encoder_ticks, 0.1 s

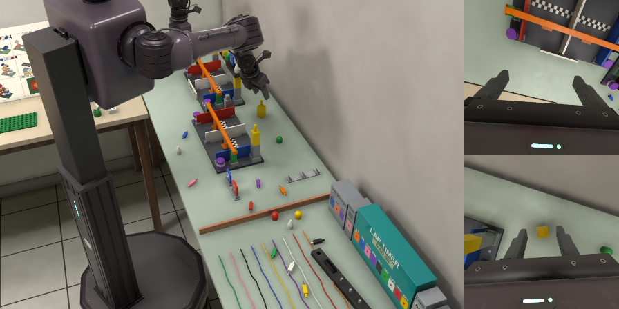R joints 85 5 -123 62 -46 -11 -30, 632 -37 892, 41 0 -91, 1 -100 0, 49. L joints 99 46 -123 77 -65 12 111, 548 348 973, 0 0 -100, -18 -98 0, 110. Torso joints 844. Base. Camera -514 -1220 1963, 49 59 -64, 75 -66 -3
3010,2109,651,2757,1528,1918,1710,49,3178,2573,647,2920,1304,2185,3310,110,844,0,0,2048

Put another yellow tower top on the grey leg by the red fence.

2998,2106,651,2742,1535,1919,1696,49,3179,2574,647,2921,1303,2185,3310,110,843,0,0,2048
